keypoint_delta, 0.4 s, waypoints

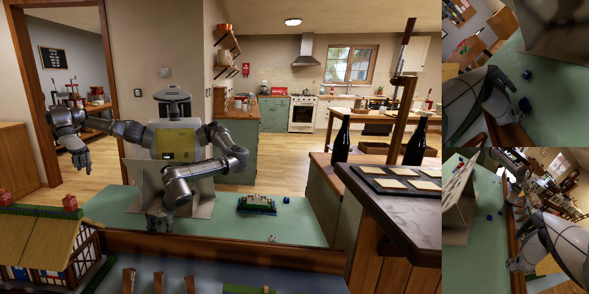R -562 375 863, 0 100 0, 80 0 -60, 35, tips 13 15 134, 16 85 135, 7 47 80, -11 44 71. L -228 581 738, -1 100 1, 88 1 -47, 32, tips 13 -17 134, 16 -84 135, 7 -47 80, -11 -43 72. Base. Camera 637, 0 30 95, 100 0 0

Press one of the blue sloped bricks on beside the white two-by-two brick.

R501500500t500500500i500500500m500500500r500500500 L500510500496500501504501496t500500500i500500500m499500500r500500500 B500500500
